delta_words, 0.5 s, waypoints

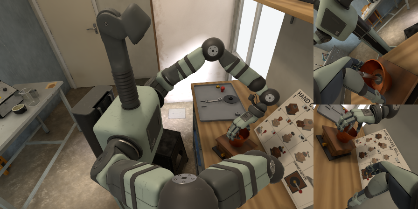R 299 606 325, 1 100 0, 77 -1 64, 81, tips 13 -10 103, 18 89 104, 3 90 105, -11 90 102. L 297 626 552, 0 100 -2, 96 1 27, 81, tips 14 15 102, 16 -91 103, 2 -87 106, -11 -83 103. Base. Camera 780, -7 61 79, 99 12 0

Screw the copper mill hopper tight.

R right 0 tipaway 0 L right 1 up 4 cw 1t501504499i500493496m500493497r500492499 B500500500
